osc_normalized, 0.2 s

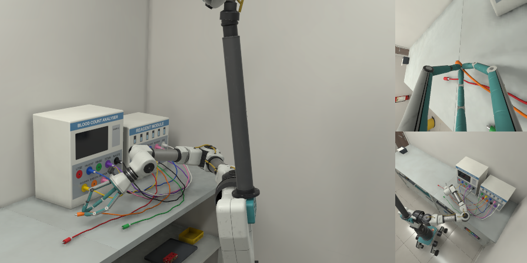R 637 -153 959, 67 42 -61, -52 -33 -79, 5, tips 0 -7 198, 8 4 199, -8 4 199. Base. Camera -2 1280 1660, 15 -96 -23, -98 -17 6

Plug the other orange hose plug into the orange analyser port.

[-0.047, -0.036, 0.167, 0.009, -0.001, -0.063, 1.00, 0.000, 0.000, 0.000, 0.000, 0.000, 0.000, 0.000, 0.000, 0.000, 0.000, 0.000, 0.000]
